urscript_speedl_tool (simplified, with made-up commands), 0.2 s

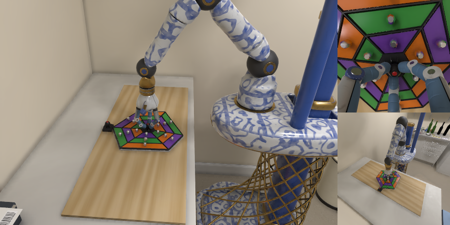R -74 633 956, 1 100 1, -80 0 60, 15, tips 0 -14 145, 14 9 145, -13 7 145. Base. Camera 675, 1 51 86, 100 -2 0

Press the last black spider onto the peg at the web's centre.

speedl(in_tool([0.000, 0.001, -0.051, 0.00, 0.00, 0.00]), a=5)
rq_move(255)
set_thumb([0.000, 0.000, 0.000])
set_index([0.000, 0.000, 0.000])
set_middle([0.000, 0.000, 0.000])
set_base([0.000, 0.000, 0.00])
